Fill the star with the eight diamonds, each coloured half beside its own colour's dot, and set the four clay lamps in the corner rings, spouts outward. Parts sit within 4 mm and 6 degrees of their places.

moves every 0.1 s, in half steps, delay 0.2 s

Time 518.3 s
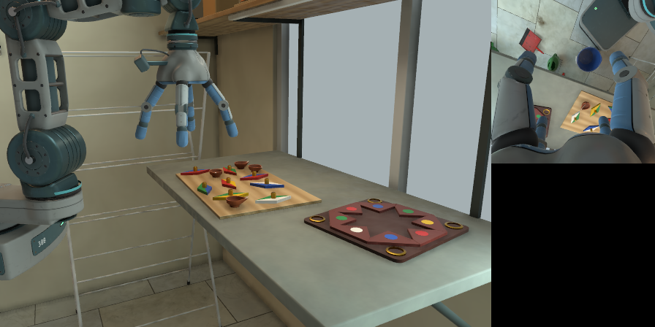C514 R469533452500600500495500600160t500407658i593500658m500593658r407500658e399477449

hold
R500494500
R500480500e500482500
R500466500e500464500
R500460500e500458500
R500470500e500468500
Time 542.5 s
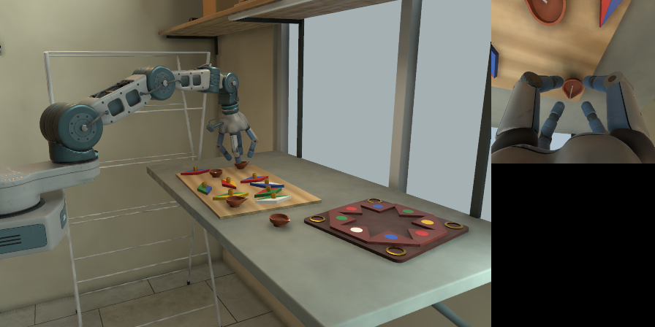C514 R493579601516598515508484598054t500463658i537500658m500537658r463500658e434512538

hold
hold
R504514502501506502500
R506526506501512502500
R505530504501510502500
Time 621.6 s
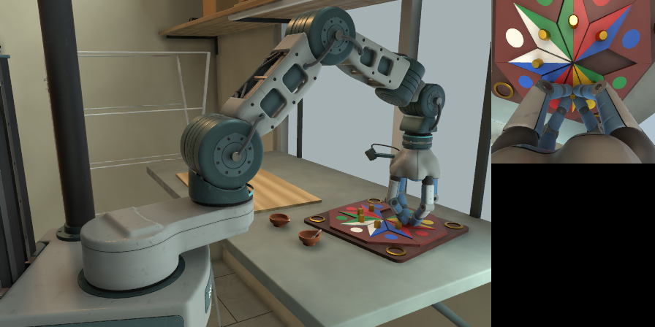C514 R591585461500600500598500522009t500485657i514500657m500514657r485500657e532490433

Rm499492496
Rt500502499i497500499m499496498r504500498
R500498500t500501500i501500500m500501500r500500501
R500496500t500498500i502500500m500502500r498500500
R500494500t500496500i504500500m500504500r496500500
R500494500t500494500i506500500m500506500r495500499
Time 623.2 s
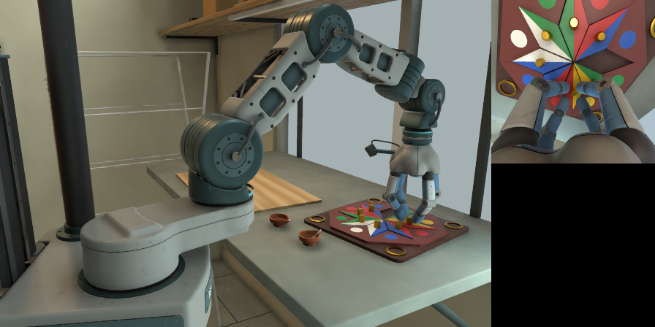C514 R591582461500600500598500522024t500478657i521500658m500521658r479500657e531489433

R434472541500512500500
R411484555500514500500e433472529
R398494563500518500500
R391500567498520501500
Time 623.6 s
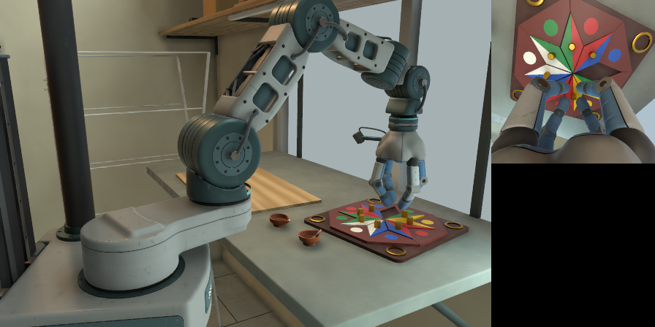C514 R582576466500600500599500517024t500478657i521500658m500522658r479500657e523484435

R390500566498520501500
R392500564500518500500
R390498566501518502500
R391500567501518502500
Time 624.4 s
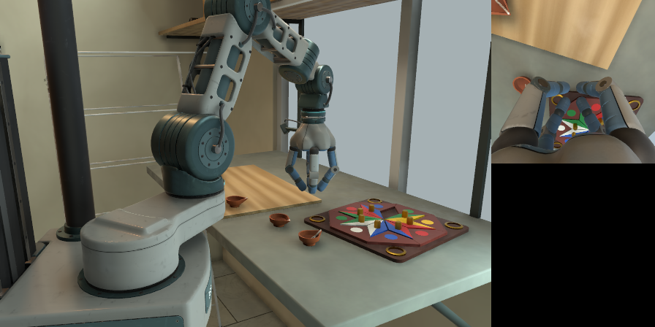C514 R537575494500600500599499489024t500478657i521500658m500522658r479500657e494476447

R393500566500520500500
R392500564500520500500
R392500564500518500500
R391498567501518502500
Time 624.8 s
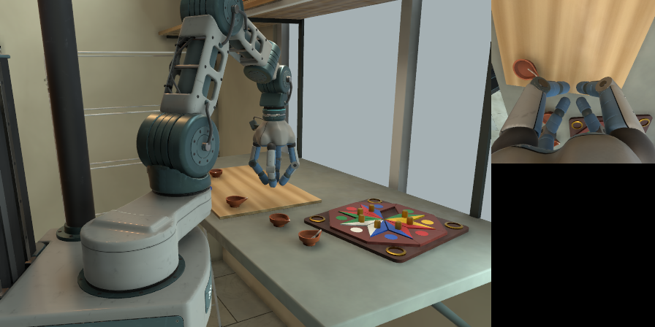C514 R515575508500600500597500475024t500478657i521500658m500522658r479500657e482476453

R391498567501520502500
R393500566500520500500
R393500563500518500500
R405500556500516500500
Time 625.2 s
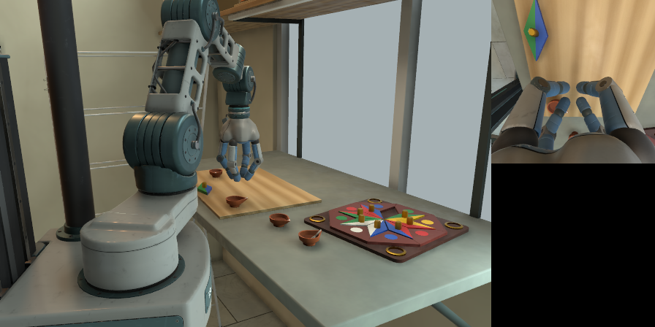C514 R492575523500600500592500462024t500478657i521500658m500522658r479500657e471478461

R422502548501514502500
R447508533503510501500
R468514520
R485518509500502500500
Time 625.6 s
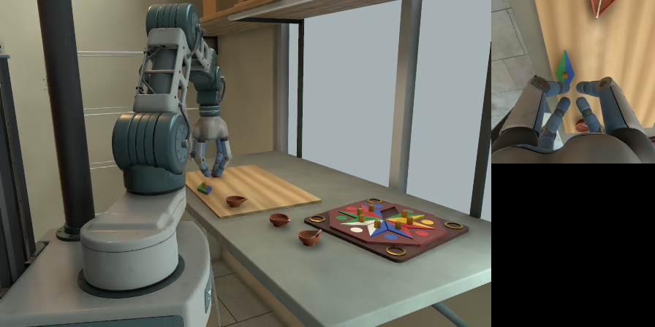C514 R472575535500600499587500451024t500478657i521500658m500522658r479500657e462483469

R495520503
R500516500
R502508499
R502504499
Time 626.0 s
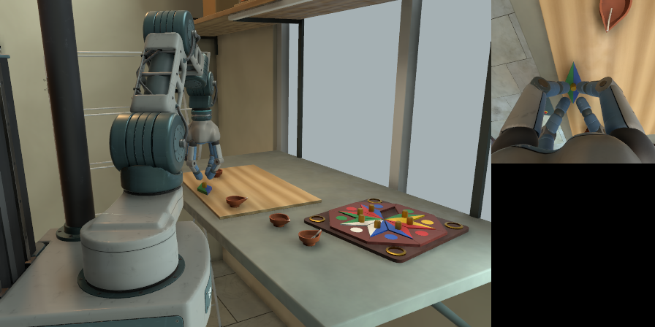C514 R467579538500600499586500449024t500478657i521500658m500522658r479500657e460485472

R502502499
hold
hold
R500510500t500504500i495500500m500495500r504500500
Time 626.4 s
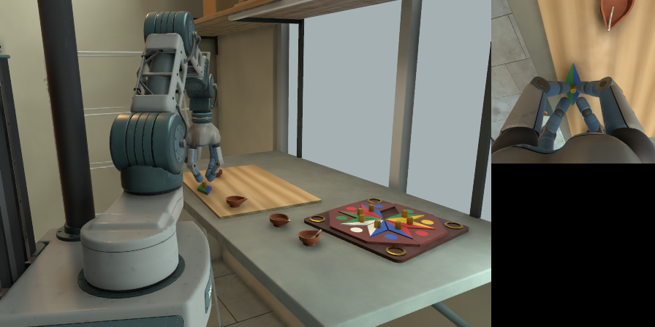C514 R468580538500600500586500449024t500478657i521500658m500522658r479500657e460485473

R500520500
R500524500t500505500i495500500m500494500r504500500
R500518500t500505500i495500500m500494500r504500500
R502512499t500505500i495500500m500494500r504500500
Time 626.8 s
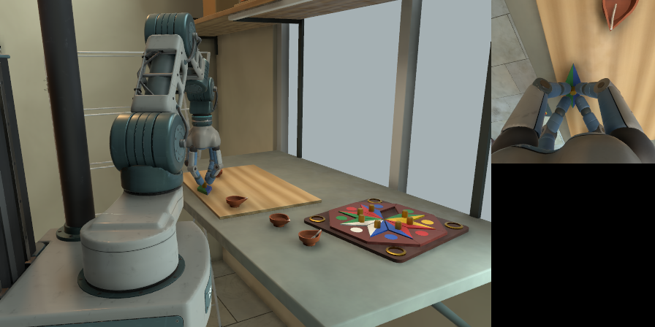C514 R468583538500600499586500449017t500482657i518500658m500518658r482500657e460486473

R500508500t500505500i495500500m500497500r504500500
Rt500501499i497500498m500497498r501500499
Rt500504497i493500496m500492495r506500497
Rt500505497i492500495m500490495r508500496
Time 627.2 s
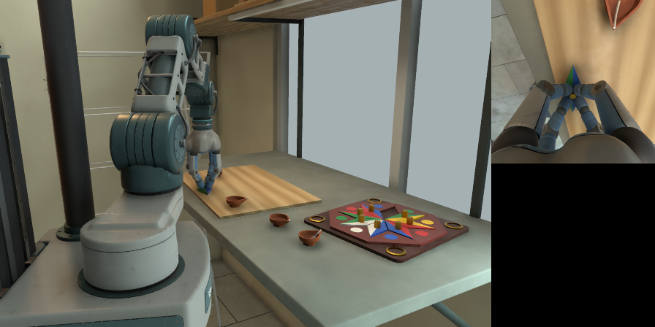C514 R468585538500600500586500449010t500485658i514500659m500515659r484500658e460487474

Rr507500496
hold
R499496498
R499486498
R507474496500498500500
R516464492500492500500
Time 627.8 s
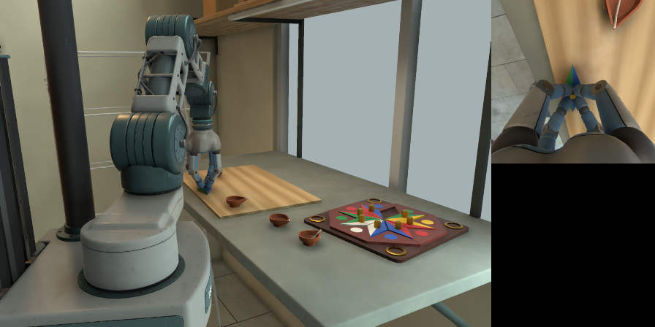C514 R468585538500600500586500449009t500485657i514500657m500514658r485500657e460487474

R537462484500480500500
R560464472500468500500
R584472460500454500500e538478467
R602486451500444500500e549480465
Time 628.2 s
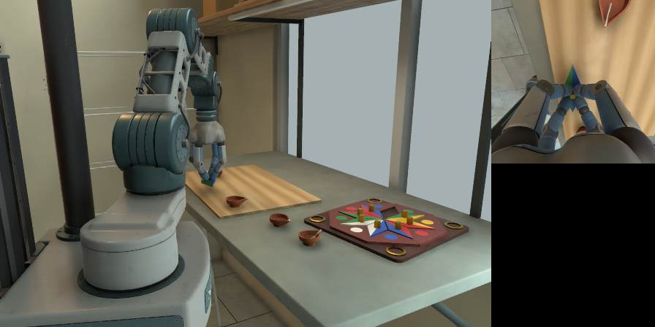C514 R473578535500600500591500458009t500485657i514500657m500514658r485500657e462484471

R610496446500438500500e559486466
R616500445498434501500e563490468
R616500445498434501500
R615500446500434500500
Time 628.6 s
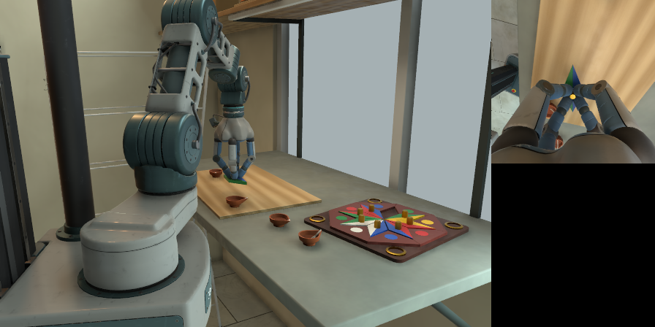C514 R494575525500600500600500497009t500485657i514500657m500514658r485500657e472480463

R616500445500434500500
R616500445500436500500
R615500446500436500500
R615498446499434498500
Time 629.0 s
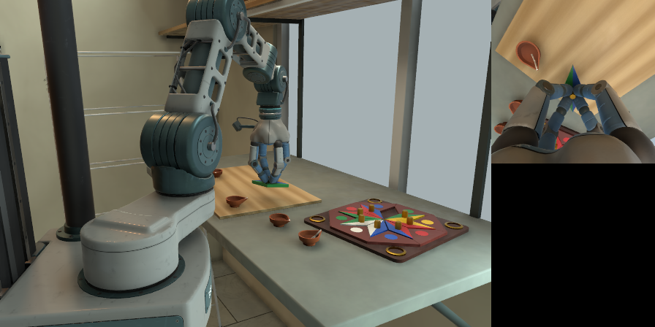C514 R518575513500600500590500544009t500485657i514500657m500514658r485500657e486478457

R614498444499434498500
R614500444500434500500
R615500446500436500500
R616500445500436500500
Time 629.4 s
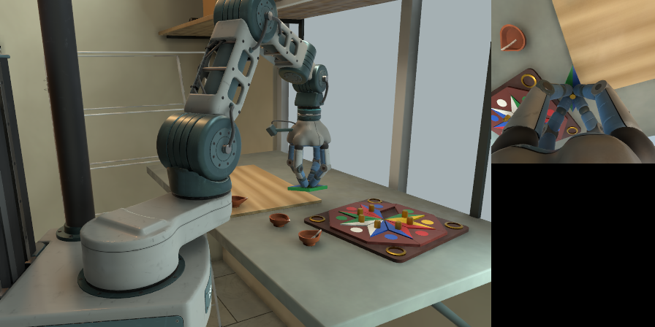C514 R542575501500600500560500580009t500485657i514500657m500514658r485500657e500480451

R615500446499434498500
R616500445499434498500
R607502448502440499500
R592506455502448499500
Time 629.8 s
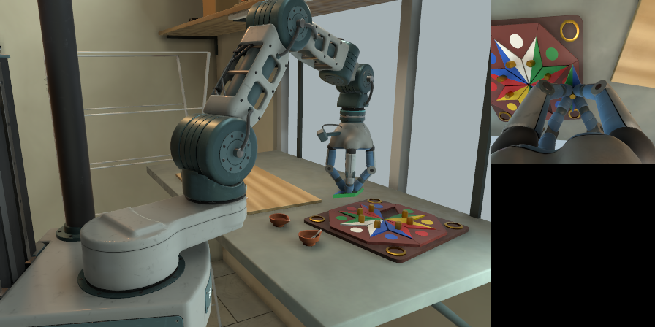C514 R567575490500600499517501599009t500485657i514500657m500514658r485500657e515484445

R569512467500460500500
R544520480499472498500
R524524490499484498500
R509524495
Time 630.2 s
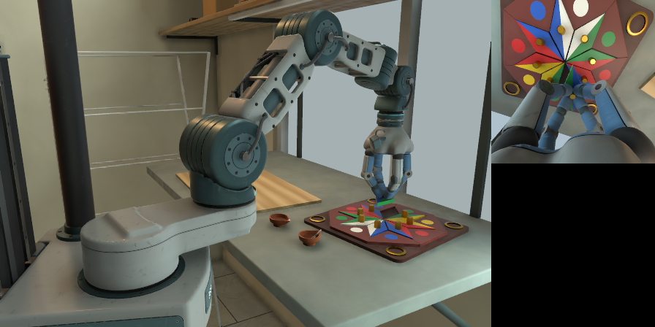C514 R584577481499600500483500599009t500485657i514500657m500514658r485500657e528490440

R503518498502500499500
R500512500
R500506500
hold
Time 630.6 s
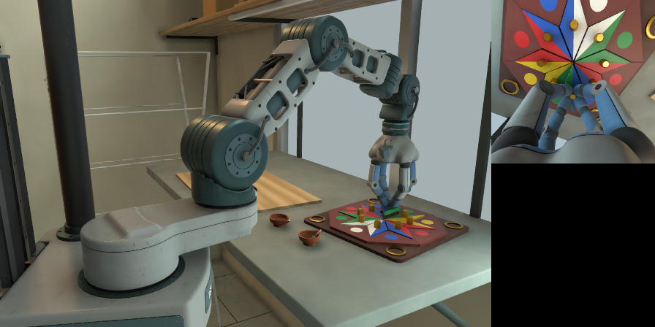C514 R586581480500600500478500598009t500485657i514500657m500514658r485500657e531493440

hold
hold
R498504501
R498508501i493499497m499491496r506499498
R497512499
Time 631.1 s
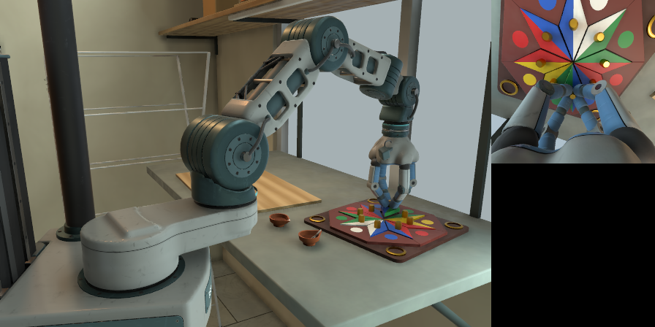C514 R586582480500600500479500598009t500485657i514500657m500514658r485500657e531493440

R499514498
R500512500
R502508499
R500504500
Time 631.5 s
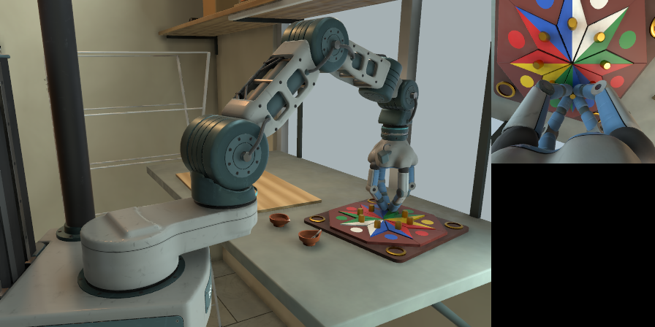C514 R586584480500600500479500598009t500485657i514500658m500514658r485500657e531493441

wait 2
R500500500t500503499i497500499m499496498r503500499
R500498500t500501500i501500500m500501500r499500500
R500496500t500498500i502500500m500502500r498500500
R500494500t500496500i504500500m500504500r496500500
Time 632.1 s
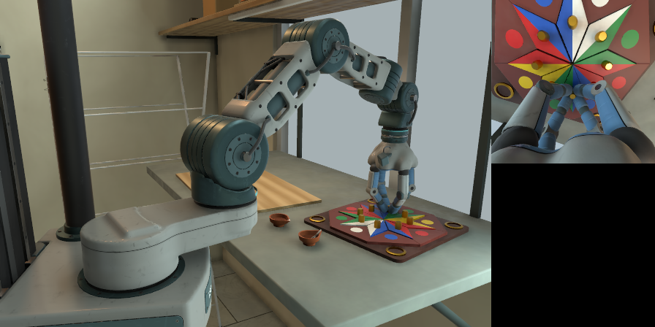C514 R586585480500600500479500598010t500485658i514500658m500514658r485500657e531494441

R500494500t500493499i507500499m500507499r494500499
Rt500495500i506500500r496500500
Rm500504500
Ri501500500m500501500
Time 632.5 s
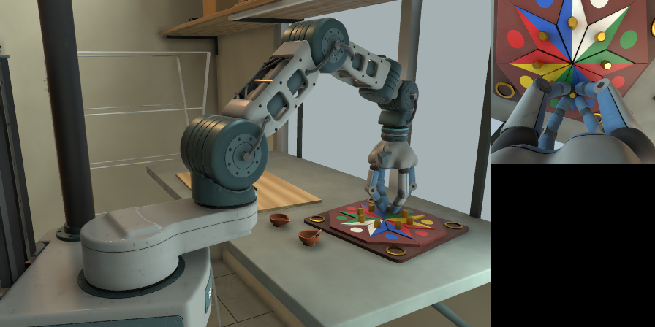C514 R586584480500600500479500598021t500480657i519500657m500520658r480500657e531494441

hold
R500494500
R500484500
R500476500
R499474498
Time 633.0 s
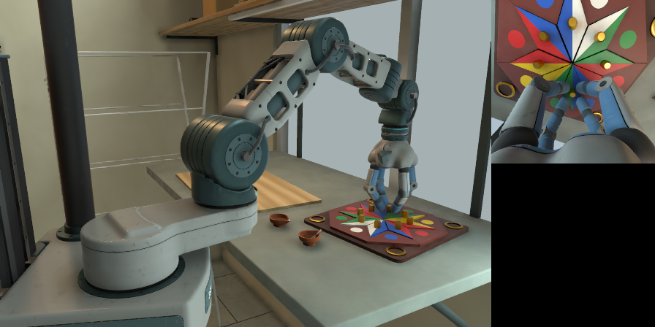C514 R586584480500600500479500598025t500478658i521500657m500522658r479500657e531493441

R499482498
R500492500
hold
R500500500
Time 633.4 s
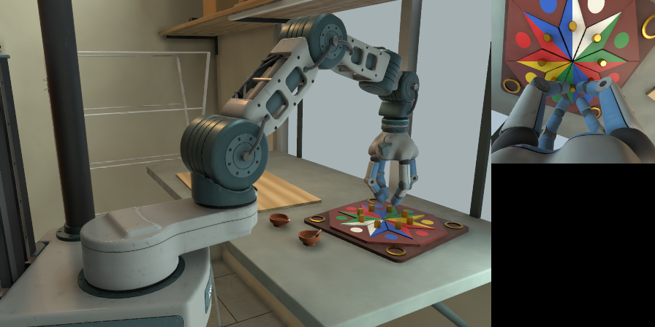C514 R586579480500600500479500598025t500478658i521500657m500522658r479500657e530492440

hold
R499498498t500494500i506500500m500505500r494500500
R491490494t500485500i516500500m500515500r484500500
R479482485500504500500
R456480471500510500500i510500500r490500500
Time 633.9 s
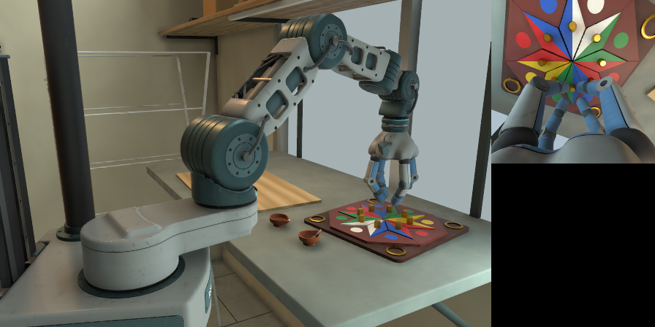C514 R586579480500600500479500598030t500475658i524500657m500524658r476500658e530492440

R434484458500514500500
R413490446500518500500e429440464
R399494435498522501500
R391498431498524501500
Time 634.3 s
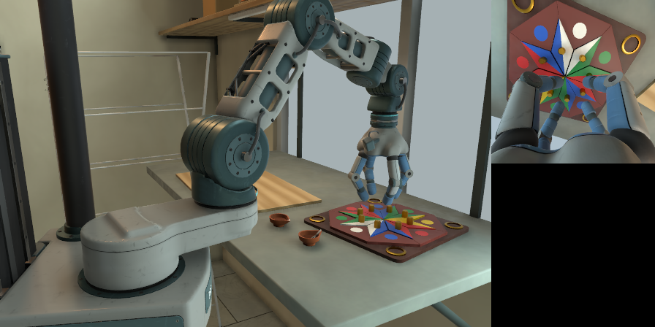C514 R575575473501600500486500599054t500463658i537500658m500537658r463500658e523484435

R390500429499524503500
R391500431499524503500
R395502433499524503500
R406506438497520502500
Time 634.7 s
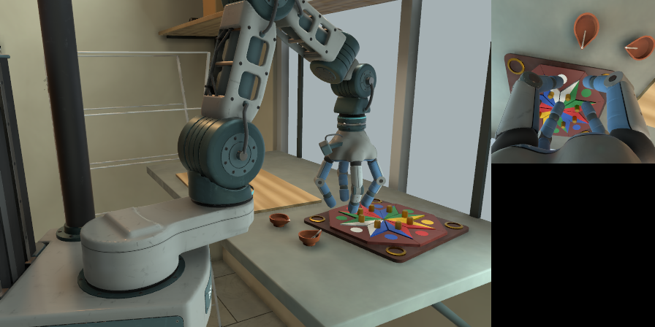C514 R553575459501600501503499600054t500463658i537500658m500537658r463500658e504472425

R421512448498516504500
R446518465499512503500
R467522478499508503500
R485524491498504501500
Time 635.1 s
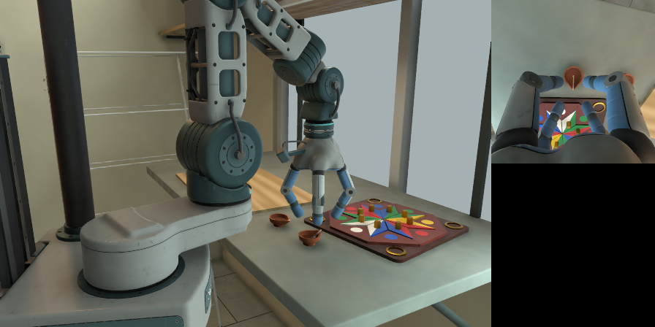C514 R534577448501600501517499599054t500463658i537500658m500537658r463500658e487469414

R493522497
R500516500
R500510500
hold
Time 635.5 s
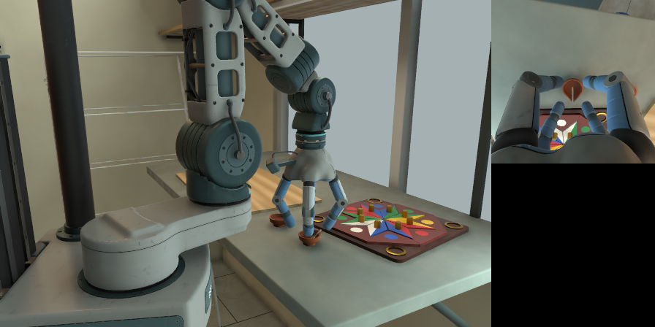C514 R531581446500600500520500598054t500463658i537500658m500537658r463500658e486469414

R500500500
hold
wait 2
R502510499
R502520499500502500500e512500519
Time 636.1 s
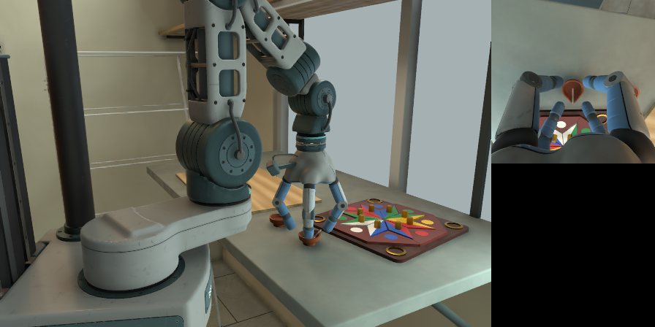C514 R531582446500600500520500598054t500463658i537500658m500537658r463500658e487469414

R503522501e507500531
R501518502e499500533
R500510500e498502523
hold
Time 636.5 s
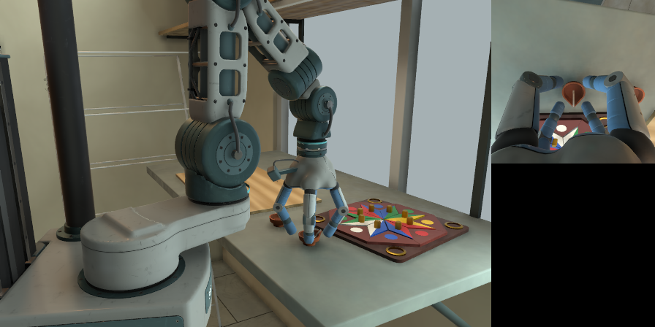C514 R532585446500600500521500598054t500463658i537500658m500537658r463500658e489469418

hold
hold
hold
R500504500t500505500i495500500m500494500r505500500
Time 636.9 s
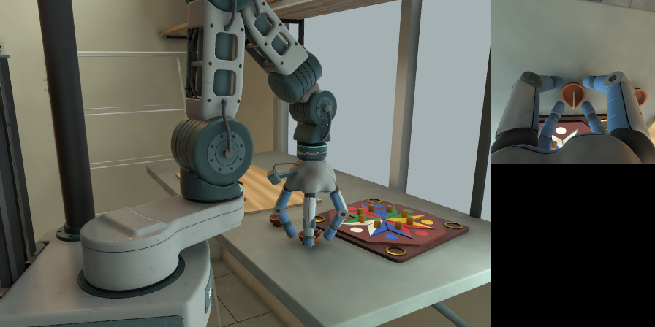C514 R532587446500600500521500598054t500463658i537500658m500537658r463500658e489469421

R500506500
Rt500506500i495500500m500494500r505500500
Rt500506500i495500500m500494500r505500500
Rt500506500i495500500m500494500r505500500
Rt500500499i499500500m500499500r505500500
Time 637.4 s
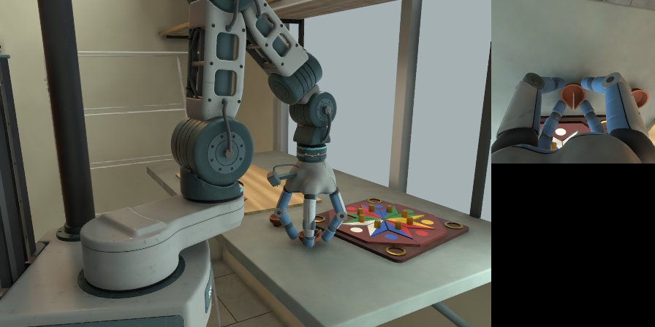C514 R532588446500600500521500598044t500468658i533500658m500532658r467500658e489469421

Rt500504498i496500498m500495497r504500498
Rt500507497i491500496m500490495r508500496
Rt500506498i492500497m500491496r506500497
R500494500t500506498i492500497m500490497r507500497
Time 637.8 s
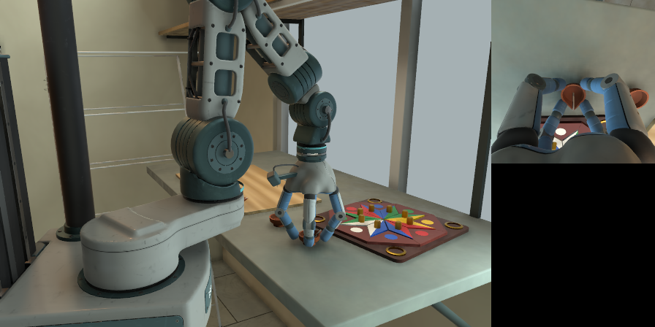C514 R532588446500600500521500598042t500470658i531500658m500531658r470500658e489469421

R499486498
R503474505500498500500
R513466513500494500500
R528462530500488500500
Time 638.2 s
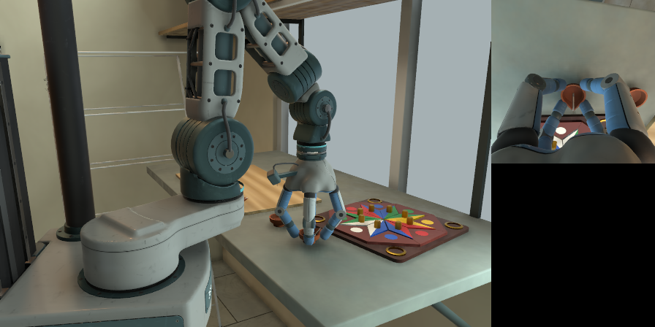C514 R532586446500600500521500598040t500470657i530500657m500530658r471500657e488469420

R545464550500482500500
R562468570500474500500
R577476587500466500500
R585484596500462500500
